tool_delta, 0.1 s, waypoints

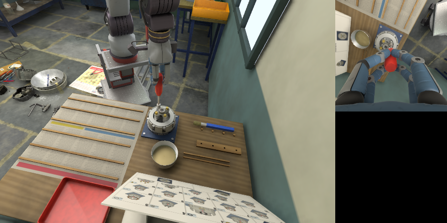R -11 366 445, 1 100 0, -23 0 97, 0, tips 19 -9 146, 18 7 146, -18 8 145, -18 -8 146. Camera 626, 4 77 64, 100 -5 0

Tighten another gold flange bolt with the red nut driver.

R500500499500500501500t499507497i500490495m500490496r500510495
